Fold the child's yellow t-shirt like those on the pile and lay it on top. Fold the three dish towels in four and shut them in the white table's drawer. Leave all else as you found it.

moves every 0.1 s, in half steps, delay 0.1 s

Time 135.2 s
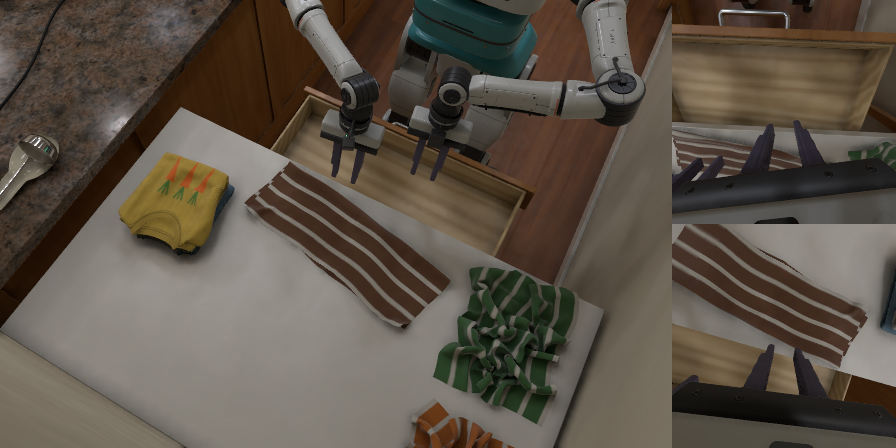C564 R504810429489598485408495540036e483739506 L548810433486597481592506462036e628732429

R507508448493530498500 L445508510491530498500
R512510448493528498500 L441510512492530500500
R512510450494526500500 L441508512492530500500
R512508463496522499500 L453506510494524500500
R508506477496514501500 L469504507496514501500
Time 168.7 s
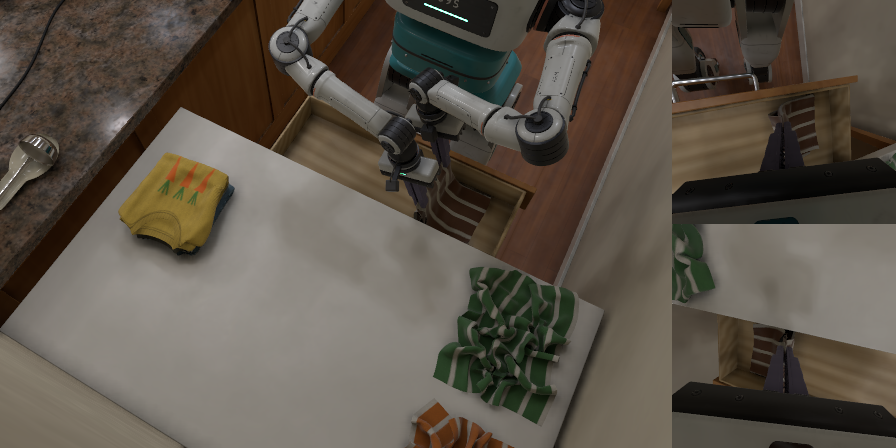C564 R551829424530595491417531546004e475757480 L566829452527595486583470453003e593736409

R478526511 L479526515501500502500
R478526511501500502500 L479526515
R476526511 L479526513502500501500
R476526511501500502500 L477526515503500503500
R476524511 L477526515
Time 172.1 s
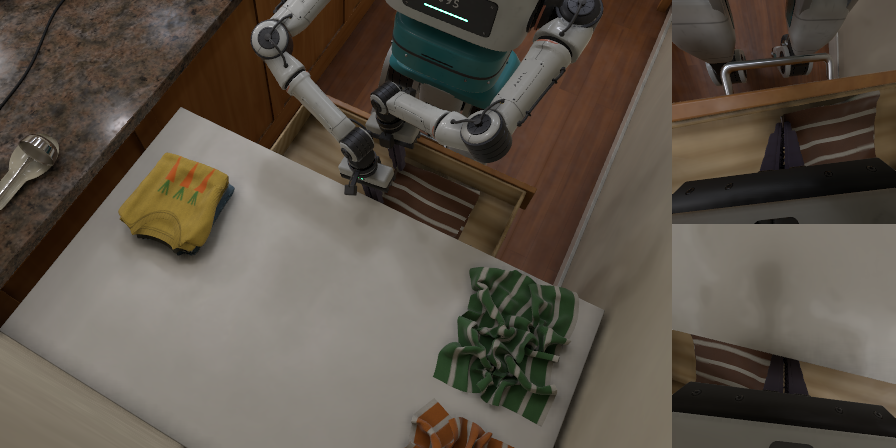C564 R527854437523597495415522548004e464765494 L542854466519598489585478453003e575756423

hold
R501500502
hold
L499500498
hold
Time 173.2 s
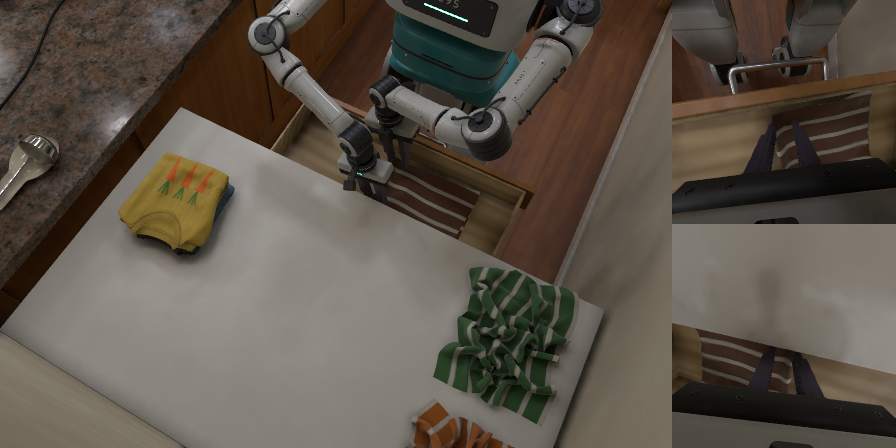C564 R526847438523597495415522548030e461761495 L541847466519598489585478453030e575750422

R494434502502498501500 L501434498503500503500
R492420500503498503500 L504422493503500503500
R489412497503498503500 L507416489504500505500
R488412495503498503500 L512414484504500505500
R490424495501496504500 L515424479502498506500
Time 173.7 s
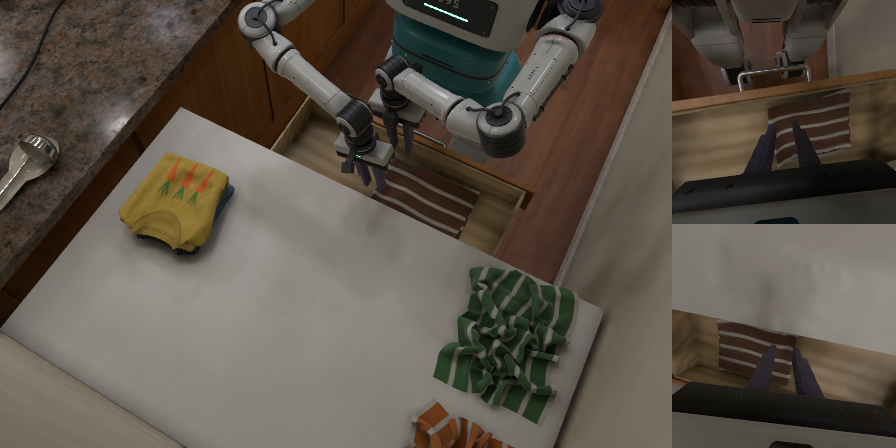C564 R523825438521598496414520547030e458750494 L543826464515599492586484452030e582738415

R492440494499492502500 L516438476501498504500
R495454489496484501500 L524450468501494502500
R497462484491478498500 L531458457500490500500
R502468479489474499500 L542464446500488500500
R503470476487474500500 L552468436498488499500
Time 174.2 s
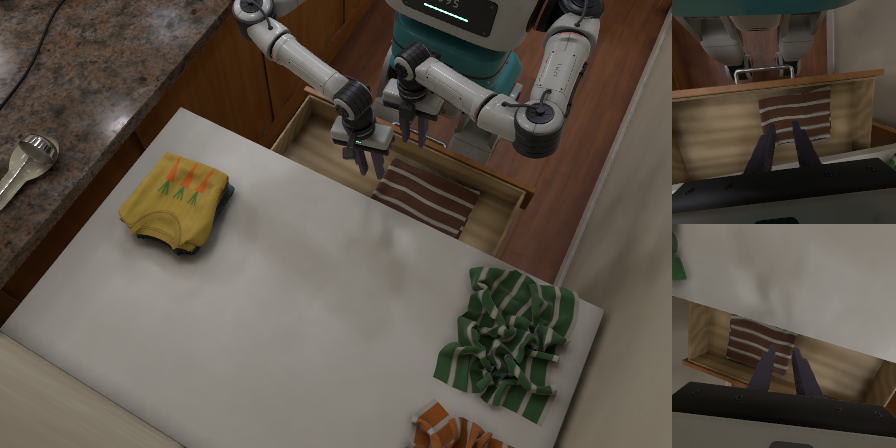C564 R522810434520598494408521533030e457743493 L549810455511599494589487457030e598729407

R505472475487474498500 L557470426498488499500
R505474474489474497500 L560472421498488501500
R506478473489474497500 L561474419498488501500
R510482472487474498500 L562478421498488499500
R510484472487474500500 L558480424498488499500e588490509
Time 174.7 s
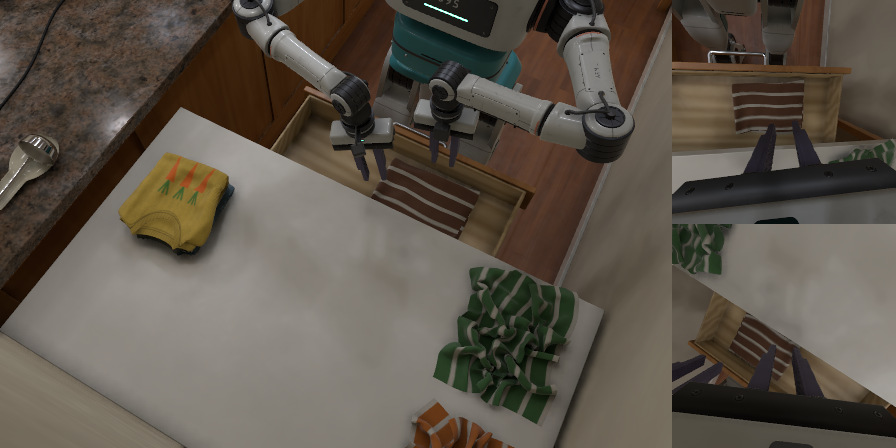C564 R523803427524596489403525506030e458742492 L566802434511599494594487468030e627725404

R510486472487474500500 L553482427498488499500e583488512
R511490474487474498500 L547484434498488499500
R511492476487474498500 L540486440497488497500
R514494477487474500500 L537488443495486497500
R516494476487474500500 L535490443495486497500
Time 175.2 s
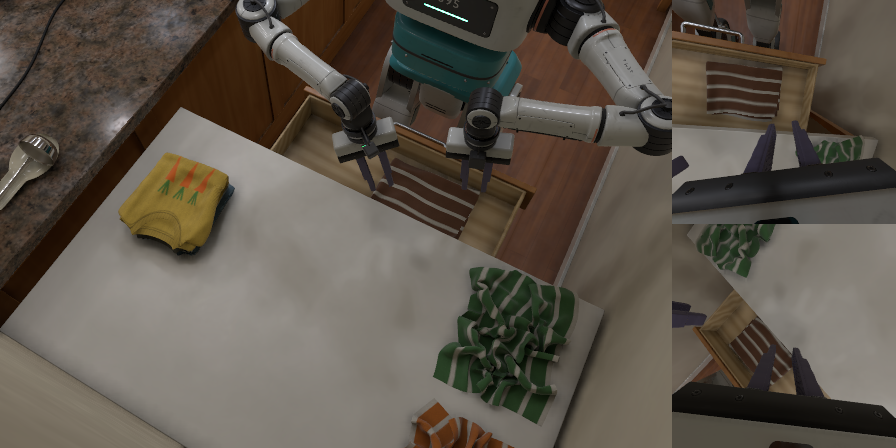C564 R526800420529594484406525478030e460742489 L579797415513599493597486479030e645724408

R517494474487472500500 L534490446495488497500
R519496473487472500500 L532490448495488497500
R520496475487472500500 L531490449495488497500
R522496475485472498500 L529492450497486497500
R523496472485474498500 L527494452497486497500
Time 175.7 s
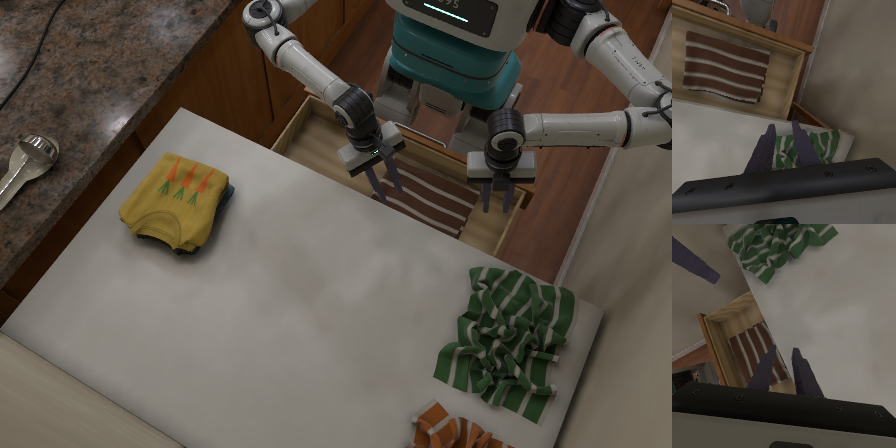C564 R531799413534592481416521451030e464744485 L588795400516598491598484492030e653725410

R524498474487474500500 L524496455495488497500
R521500479489478499500 L520498463496490499500
R514500485492486500500 L513498475498494499500
R506500492496494499500 L505498488498498499500
hold
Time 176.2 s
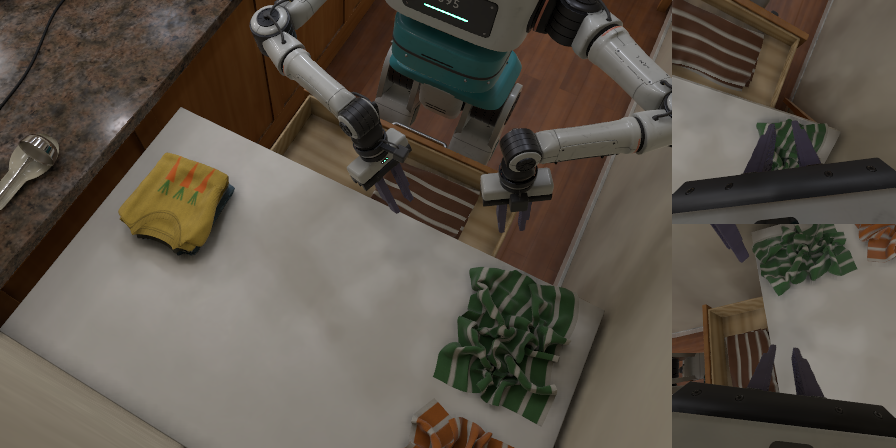C564 R537798407538590479427515433030e467745482 L593794390518598491598482502030e655725411

R500500500500500500500 L500500500
hold
L499500498
R508502498498500499500 L495500483497504503500e498494501
R517504493495502497500 L489502464493510504500e502492501
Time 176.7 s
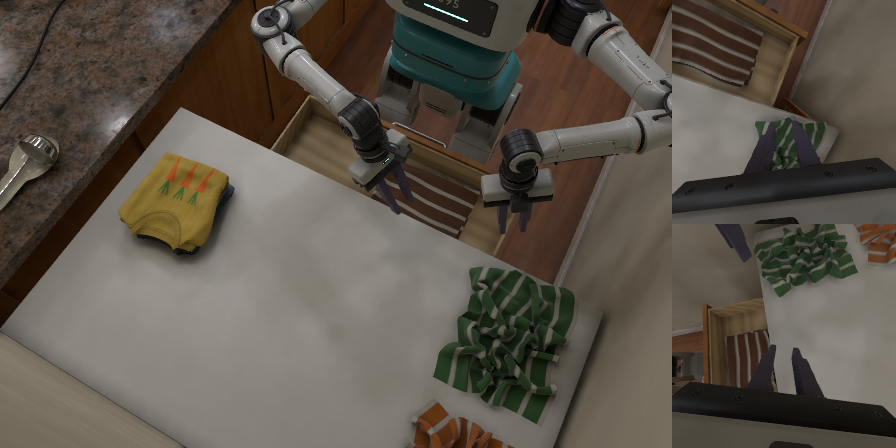C564 R537798407539590478427515433030e468745482 L593794389518598490598482501030e655724411

R527508486491504497500 L483504444488516508500
R534512481488506493500 L479506429485522511500
R538516480488506493500 L474508422483524513500
R539516478486506494500 L472510423481524514500
R541518477486506494500 L473514425481524512500
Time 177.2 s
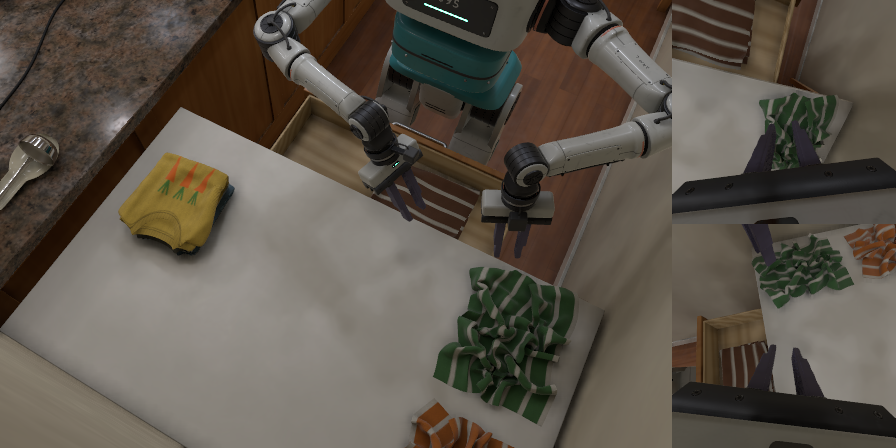C564 R545802402541585468425512435030e470749481 L587795372505597475598491485030e655726411

R541518477486506494500 L472516427481524512500
R541520477486506494500 L470518428481524514500
R543520477486506494500 L470518430481524514500
R545520476486506494500 L469520432481524514500
R544522474486506494500 L468522435481524514500
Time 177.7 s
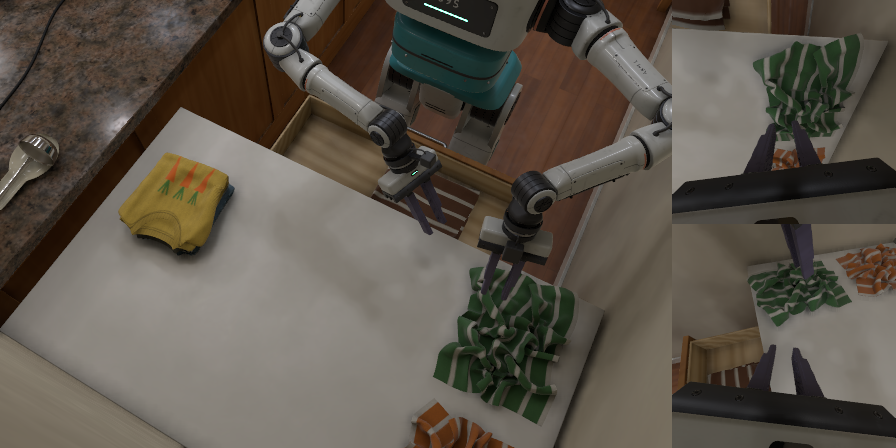C564 R557807396544578455422508438030e475756479 L579800352487591460593498464030e655731411

R546524473488504493500e530522489 L466524437485520511500e485512492
R546522473488504495500 L464528438488514508500
R544524472489504497500 L463536440
R545528468489504499500 L462544443
R545532463490504501500 L459550446
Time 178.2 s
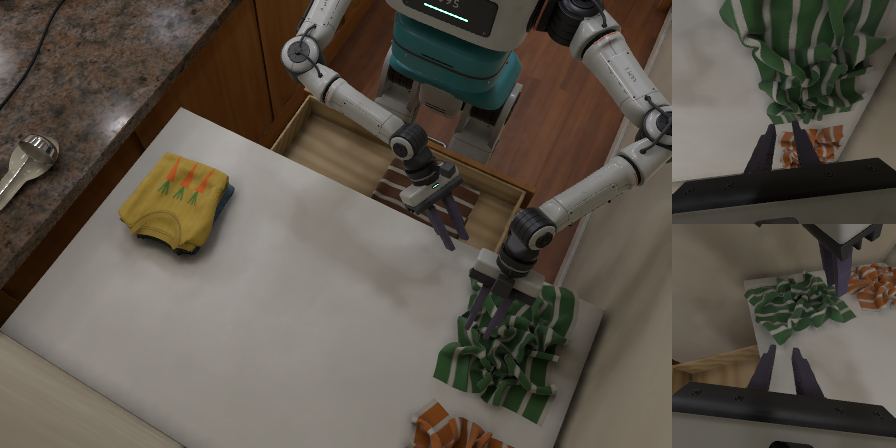C564 R570814388545570444420504440030e486763475 L569809334475585454588500452030e645736407

R547530463490504501500 L460556450
R537524470491504498500 L468548462
R525518478 L477534473
R511508488498502501500 L488518487498500501500
hold
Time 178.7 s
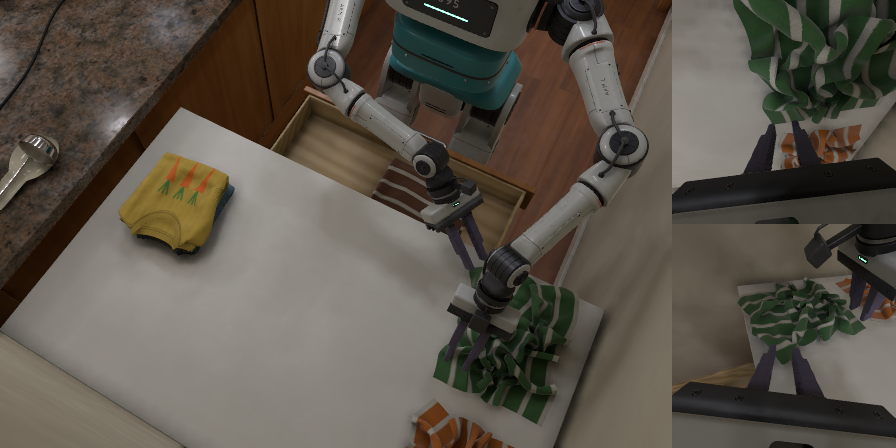C564 R580821379543566439418500442030e498767473 L561821323475585454587500452030e630743404

L500500500
hold
R499502498
R503504495 L496504495
R508506491 L493508492
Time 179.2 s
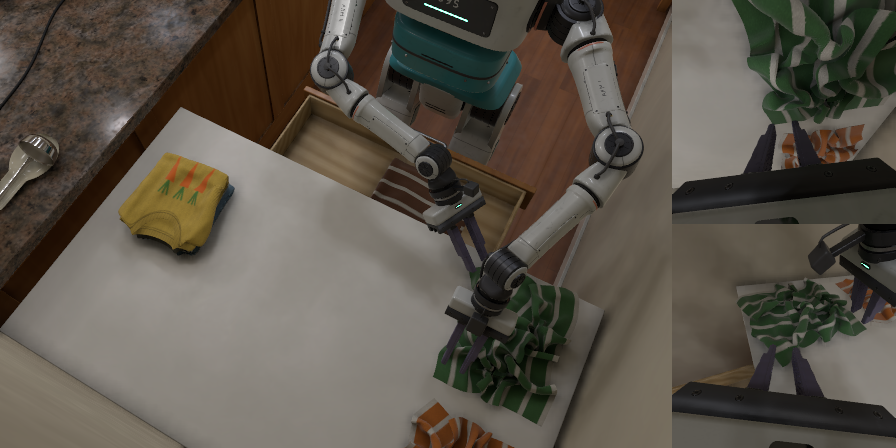C564 R580821379543566438418500443030e498767473 L561821323475585453587500452030e630743404

R511512486498500499500 L490514488
R511518482 L490518486
R511522482 L490522488
R509522487 L493524492
R506518492 L498522494
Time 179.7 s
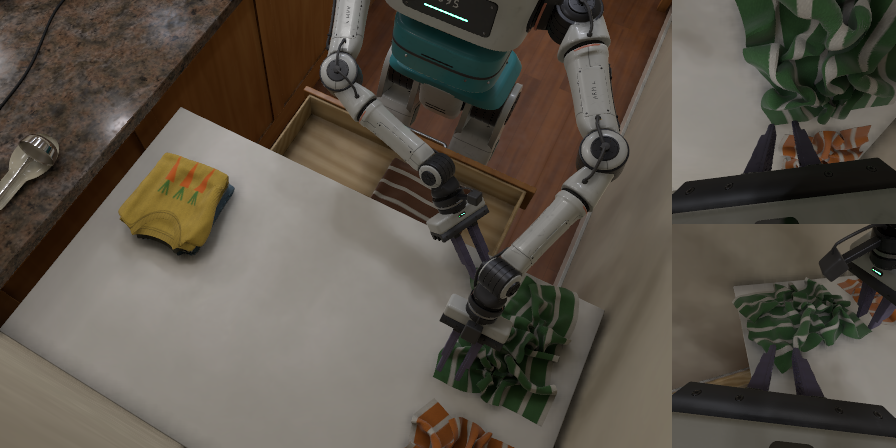C564 R583825375543565438418500443030e505768472 L558826320475585454587500452030e624747404

R503514495 L499514498
R501508498 L500508500
R498506501
hold
hold
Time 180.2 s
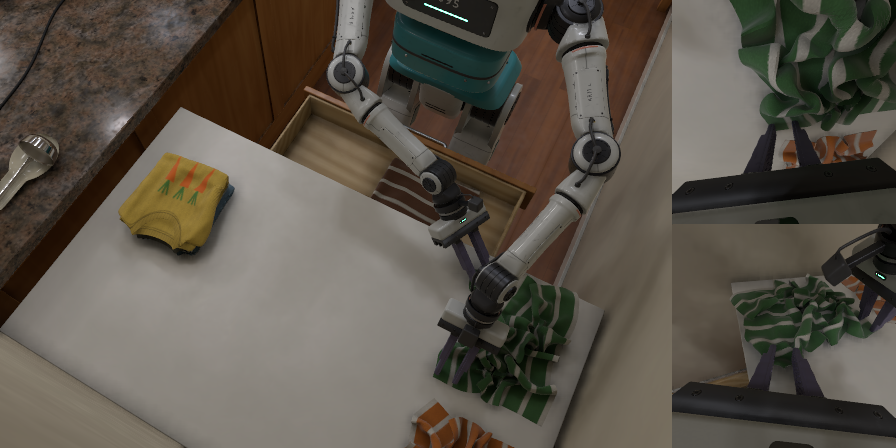C564 R584828374543565438418500443030e506769472 L558829320475585454587500452030e623748405

hold
R502502499 L499502498
R501504498 L499504496
R501504498 L499506496
R501504498 L499508498
hold
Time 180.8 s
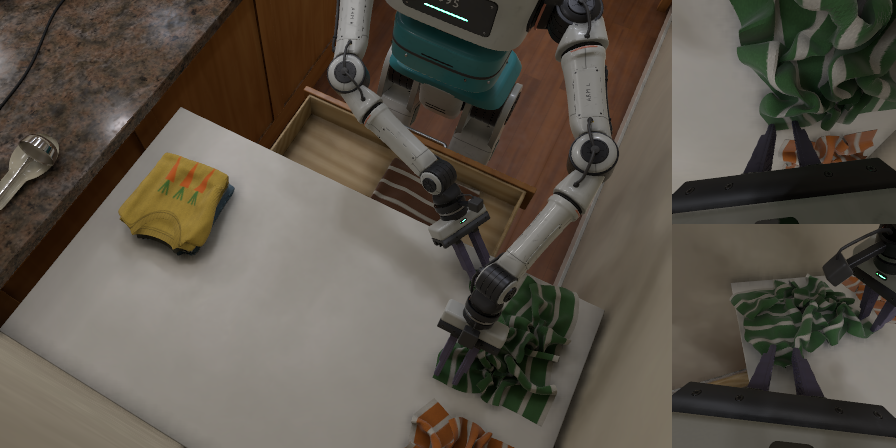C564 R584828374543565438418500443030e507769472 L558829319474585453587500452030e622749405

R501506498 L500508500
L499510498
hold
R499506498
hold
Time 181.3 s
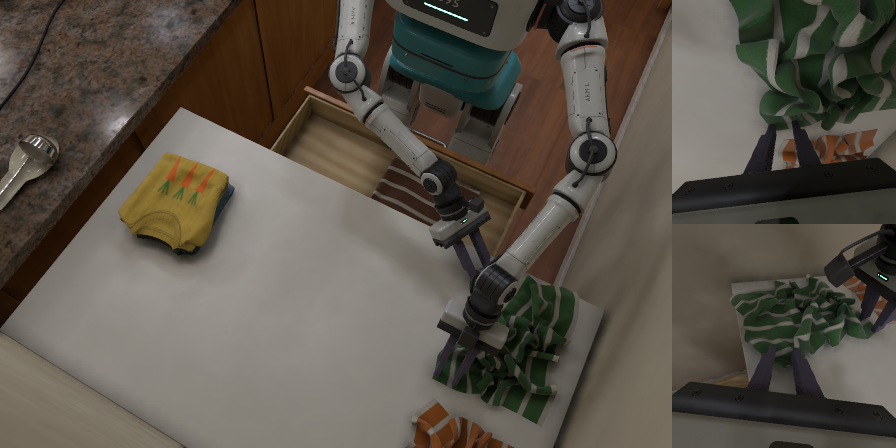C564 R584828374543565437418500443030e508769472 L558829319474585453588500452030e621749405

hold
R499506498500500500497 L500510500502500499497
hold
R499508496
hold
R499508498502500501497 L502512499500502500497
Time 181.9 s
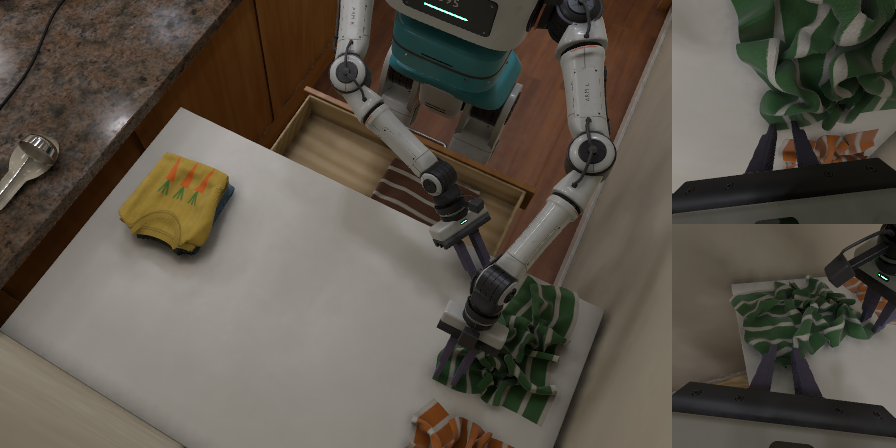C564 R585828373544564437418500443027e508769472 L557829319474585453588500452027e621749405

hold
R498508499501500502497 L502512501502500499497
hold
R499510498502502501497 L502514499501500498497
hold
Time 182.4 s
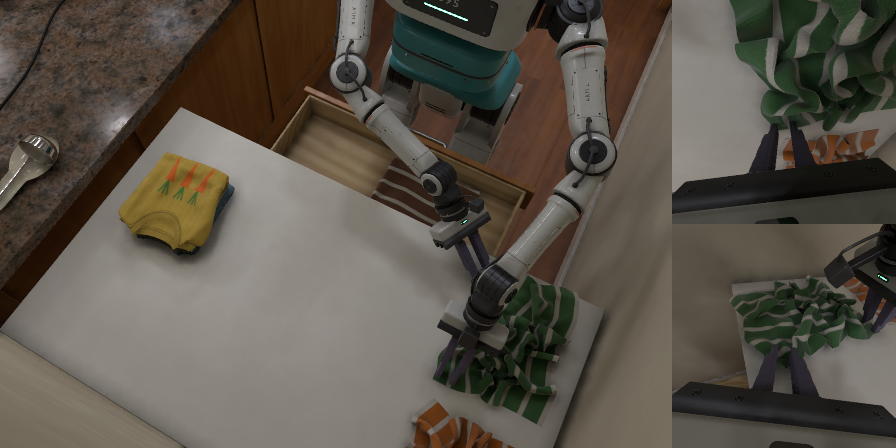C564 R585828373543565437418500443019e509769472 L557829318473584453587500451018e621749405

R499510498501500502497 L502514501502500499497
hold
R498510499502500499497 L502514501501500498497
hold
R498510499502500501497 L502514501502500499497
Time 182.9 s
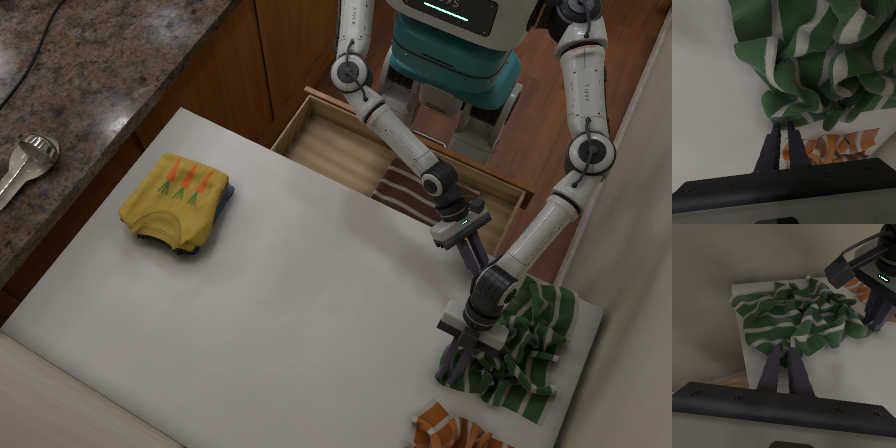C564 R585828373544564437418500443014e509769472 L557829318473584453587500451013e621749405

hold
R499510498501500502497 L502514501501500498497
hold
R498512501502502501497 L502516501502500499497
hold
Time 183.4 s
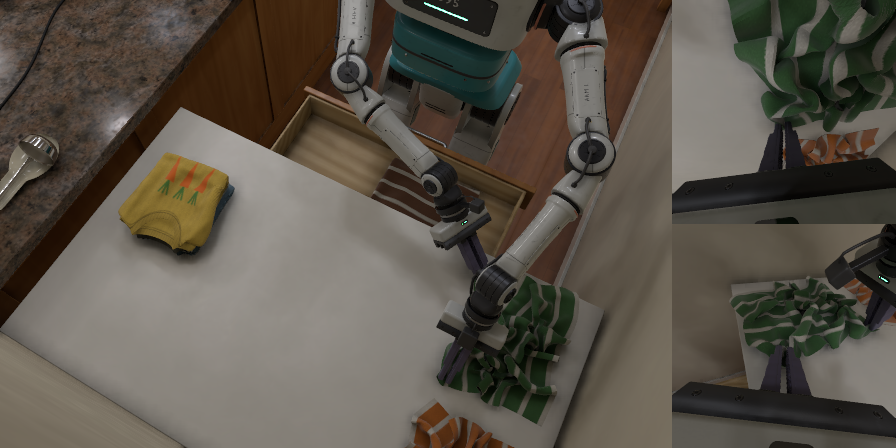C564 R585828373543564437418500443003e509769472 L557829318473584453587500451002e621749405

R500512500502500501497 L502514501
hold
R499512498
L502514501501500498507
hold
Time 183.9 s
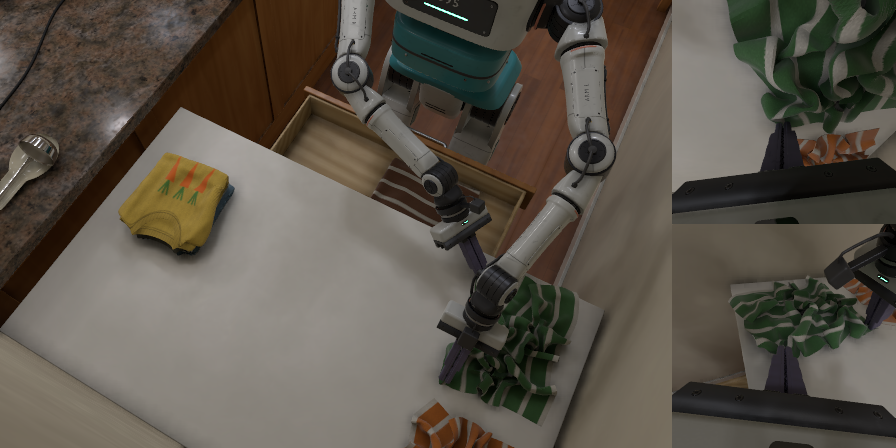C564 R585828373543564437418499443002e509769472 L557829318473584453587500451002e621749405

R498512501502500501507 L502516501
hold
hold
hold
hold
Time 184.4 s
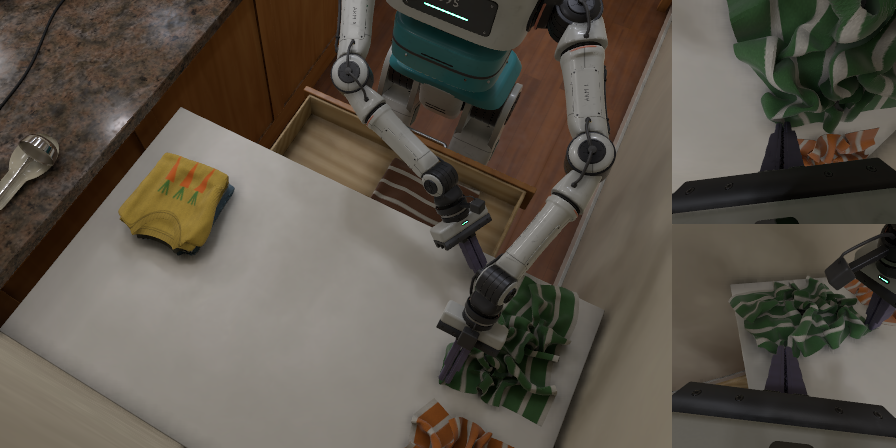C564 R585828373543564437418499443002e509769472 L557829318473584453587500451002e621749405

hold
hold
R500512500502500501490 L502516501504500499490
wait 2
R496510501 L502512501502498499500
R486500508 L504502505502496501500
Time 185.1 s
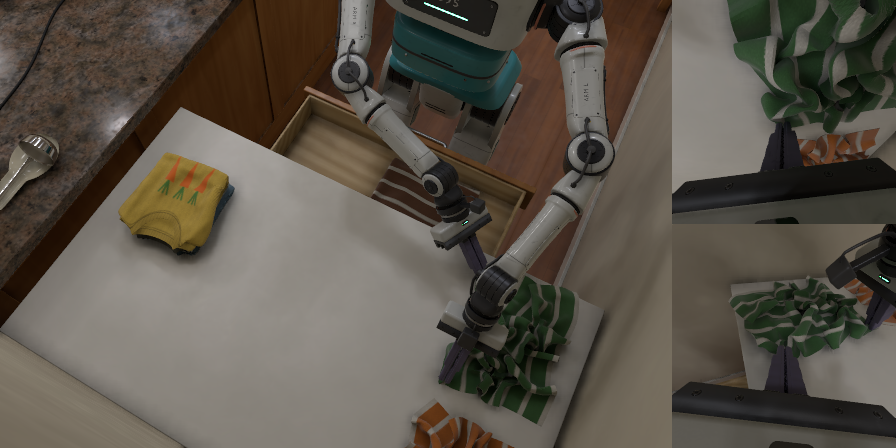C564 R585828373543564437418499443002e509769472 L557829318473584454587500451002e620749405

R472484519504498505500 L503486510502494501500
R459462529504496507500 L502464512505492503500
R450448536504496507500 L498446515506488505500
R442448536504494507500 L499444517506486507500
R441450534504494507500 L498448515506486507500
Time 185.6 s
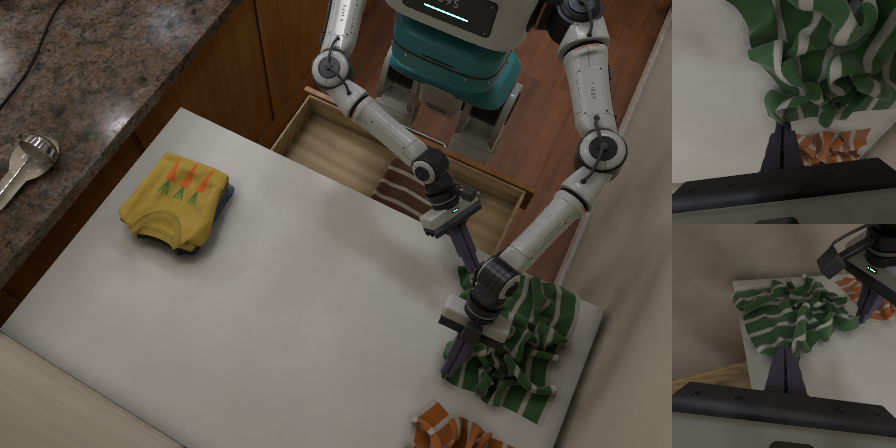C564 R575819380541568440419497441002e492764474 L557820321475585454591505459002e626743404

R439452533502494512500 L498452515507484508500
R436454532500494515500 L496454516507480510500
R433456528501494516500 L494456514508478512500
R433458527501494516500 L494458514508476512500
R430458525501494516500e449452519 L494460516507476510500
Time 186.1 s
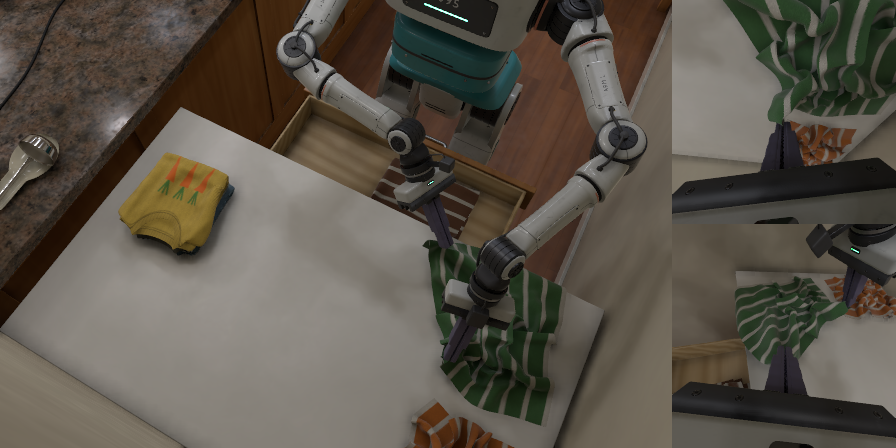C564 R557806388535574442424487437002e476754478 L556807326475586455596516477002e630736404

R427458522499494517500e454452520 L493462517507478510500
R425460521499494517500e454456527 L492460515508478512500
R425462521501494516500 L492462515510476512500
R426462518501494516500 L491462517509476510500
R426460516501494516500 L491462517507478510500
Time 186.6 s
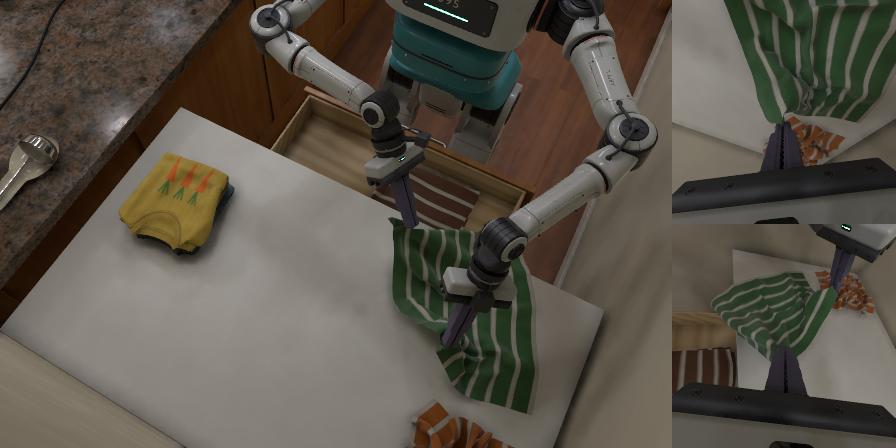C564 R537795395527578443430475433002e463742486 L554796330476587456596527501002e631731404

R426460516499494517500 L490460516507478510500
R427460516499494517500 L492460515508476512500
R427460514501494516500 L491460517508476512500
R429458513501494516500 L491460517507478510500
R429458513501494516500 L490458516509478510500
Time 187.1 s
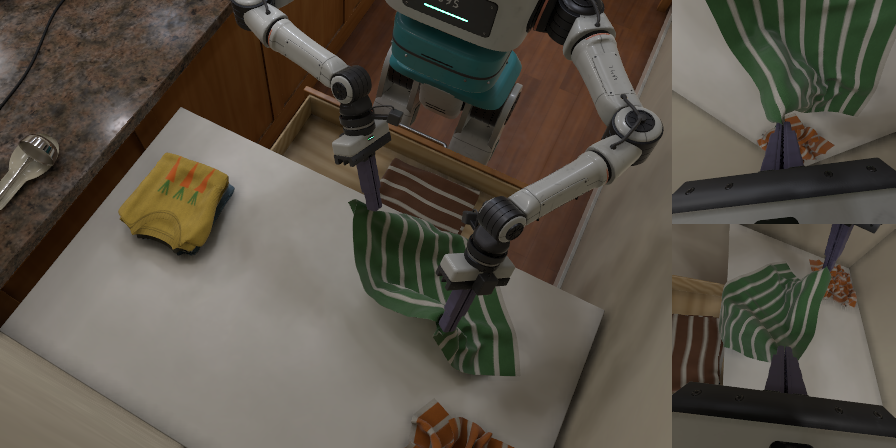C564 R516784399517581444439464429002e455733495 L552784335476587457590537524002e631727404

R429458513503494516500 L491458517510478512500
R430458509505494515500 L491456517510478512500
R429456507505492515500 L491456517510478512500
R429456507505492515500 L489458518510478514500
R428456505502494514500 L489456518510478512500
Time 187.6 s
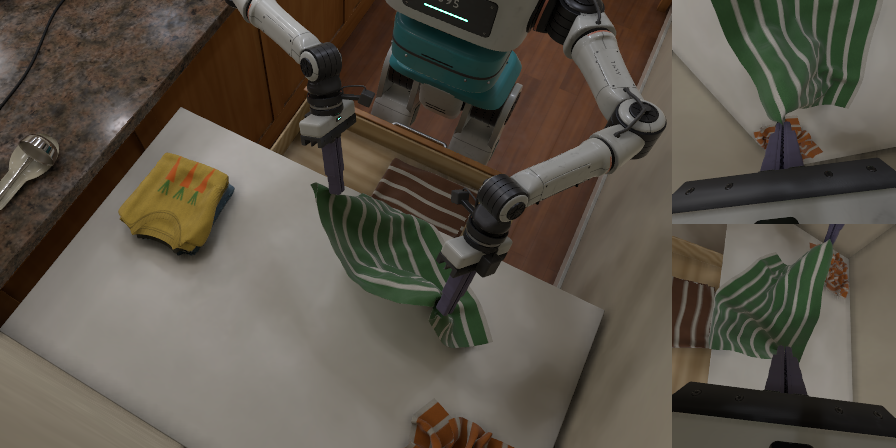C564 R496771402509585448450458424002e451726502 L549772340475588460578543546002e630722405

R428456503503494516500 L491456519510478512500
R425456502505492515500 L489454520508478512500
R427454499505492515500 L489456518508478512500
R429454499503494516500 L489456518510478512500
R429456499503494516500 L489454520510478514500e495474506
